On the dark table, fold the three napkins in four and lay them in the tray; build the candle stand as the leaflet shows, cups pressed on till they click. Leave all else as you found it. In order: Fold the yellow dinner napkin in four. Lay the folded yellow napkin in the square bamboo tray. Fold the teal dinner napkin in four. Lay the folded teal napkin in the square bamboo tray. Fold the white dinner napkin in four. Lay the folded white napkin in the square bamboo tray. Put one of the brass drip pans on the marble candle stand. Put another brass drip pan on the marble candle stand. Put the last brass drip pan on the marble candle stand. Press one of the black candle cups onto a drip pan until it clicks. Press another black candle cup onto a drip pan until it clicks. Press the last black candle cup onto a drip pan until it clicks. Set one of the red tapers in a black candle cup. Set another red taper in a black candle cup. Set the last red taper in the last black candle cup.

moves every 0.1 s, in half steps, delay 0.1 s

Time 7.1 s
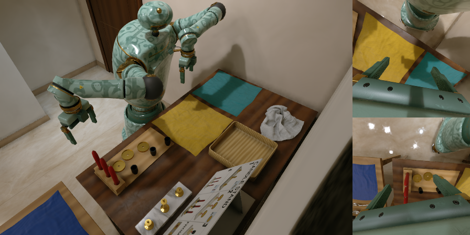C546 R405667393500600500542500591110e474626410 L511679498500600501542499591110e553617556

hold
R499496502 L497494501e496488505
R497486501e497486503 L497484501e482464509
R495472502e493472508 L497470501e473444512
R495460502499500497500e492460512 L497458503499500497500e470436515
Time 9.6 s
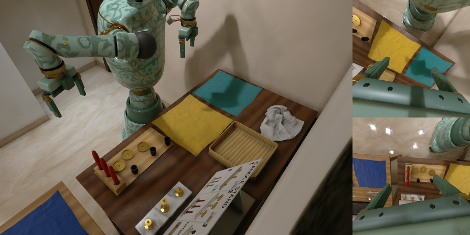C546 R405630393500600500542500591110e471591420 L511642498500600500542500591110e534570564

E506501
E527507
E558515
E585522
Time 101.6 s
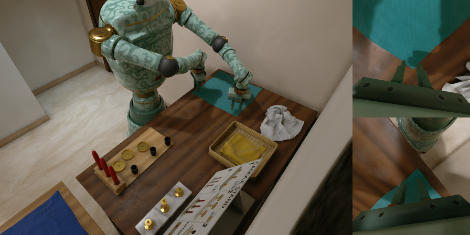C546 R527716515499600500467500594029e488636458 L578718472500600500597500474029e559656542

R499510514e495526513
R500502506
hold
hold
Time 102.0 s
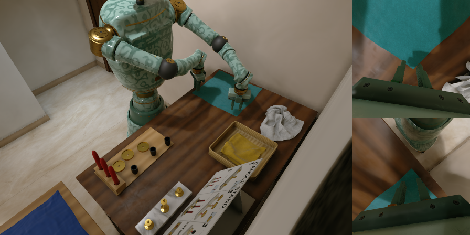C546 R528718518500600500467500594029e487642462 L578718472500600500597500474029e559656542

R500502497 L499502499
R500506497 L499506499
R500512497 L500512500
R502516496 L500516500
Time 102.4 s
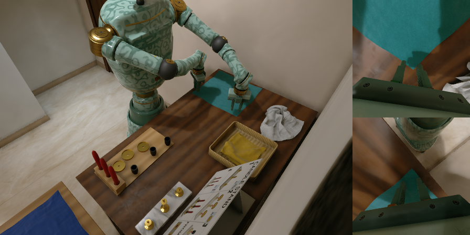C546 R528719518500600500467500594029e487643462 L578719471500600500597500474029e559656541

R502520496 L499518499
R500520497e491526505 L499520499
R500520500e488530505 L500520500
R500518500e491526505 L500520503
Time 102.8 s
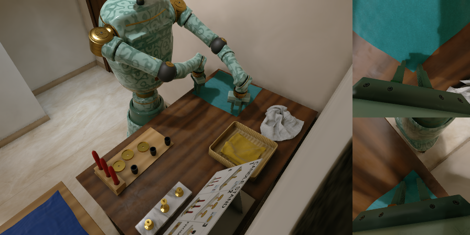C546 R528723517500600500467500594029e486646463 L578723471500600500597500474029e557657540

R500514500 L499514501
R500508500 L500508500
R500504500
hold
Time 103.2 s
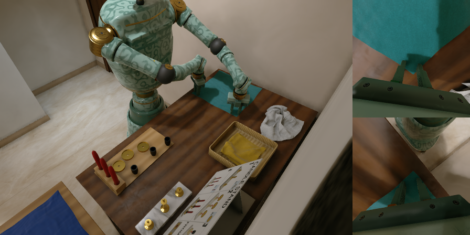C546 R528725517500600500467500594029e484650463 L578725471500600500597500474029e557658540

hold
R501504499501500501495 L497506503500500500495
R503506497501500501490 L497506503500500500490
L496506504
R501506499500500500497 L496506504500500500497
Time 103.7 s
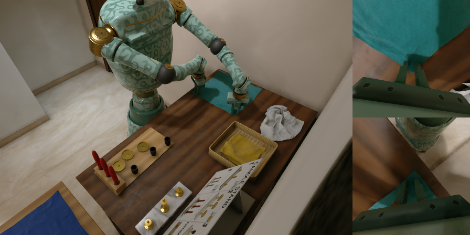C546 R529725517500600500467500594019e484650464 L577725471500600499597500474019e557658540

R503506497 L497506506
R503506497501500501495 L498506504501500501495
R503506497 L497506506
R503506497501500501497 L497506506500498500497
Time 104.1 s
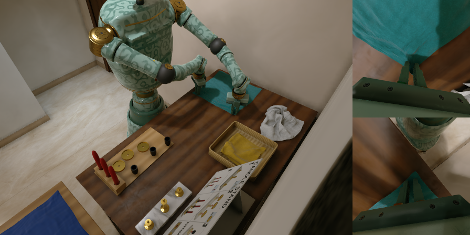C546 R529725516500600499467501594011e485650464 L577725472500600499597500474012e557659541

R503506497 L497506506
R503506497500500500495 L497506506503500500495
R504506496 L495506507
R504506496 L494506505500500500500
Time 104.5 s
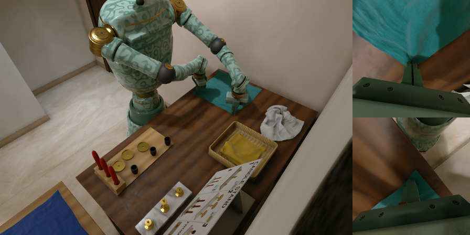C546 R530725516500600499467501594000e485650464 L576725473500600500597500475002e557659542

hold
hold
R500506497
hold
R500504497 L500504503
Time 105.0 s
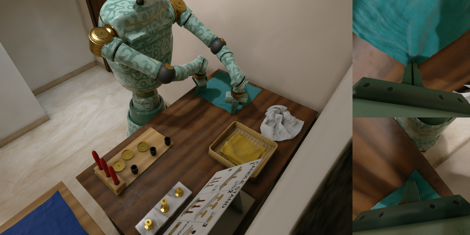C546 R530725515500600500467500594000e485650464 L575725473501600499597499475002e557659543

R500496497 L498498504
R500490500500500500520 L496492504
R494484505 L491488508
R491486508500500500520 L485488513
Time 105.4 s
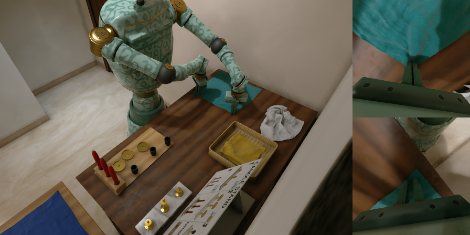C546 R530724515500600500467500594020e485649463 L575724474500600500597500475002e558659544

R490492509 L485494513
R490498509 L491498508
hold
hold
